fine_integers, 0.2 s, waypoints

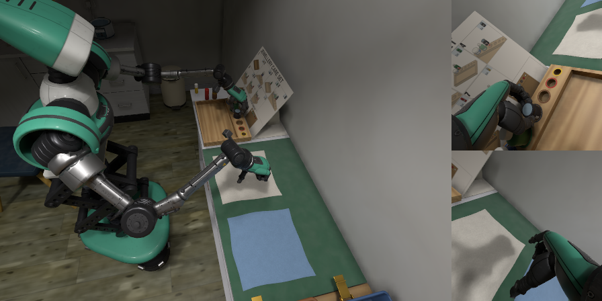R 620 -273 133, 0 -1 -100, 99 11 0, 72, tips 15 -12 123, 15 105 124, 6 44 75, -10 40 66, -22 39 60. L 675 172 67, 2 -1 -100, -87 50 -2, 24, tips 14 -26 124, 24 -66 125, 6 -66 125, -10 -43 56, -22 -42 51. Base. Camera 373 -729 863, 18 62 -76, 98 -22 5
61953,-27312,13340,20847,23373,-58,7196,1510,-1230,12299,1516,10548,12366,606,4383,7457,-1040,4041,6569,-2165,3934,5991,67451,17243,6686,-15679,27107,-337,2438,1421,-2622,12392,2381,-6553,12525,559,-6567,12516,-1005,-4319,5574,-2183,-4168,5055,0,0,0

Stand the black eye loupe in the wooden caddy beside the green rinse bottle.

61943,-27307,13348,20847,23373,-54,7172,1492,-1200,12307,1548,10573,12417,624,4335,7454,-1045,4042,6562,-2132,3945,5986,67476,17241,6042,-15675,27106,-335,998,1524,-4507,11822,2260,-5688,12299,543,-5573,12121,-1020,-4345,5559,-2145,-4168,5051,-13,16,2
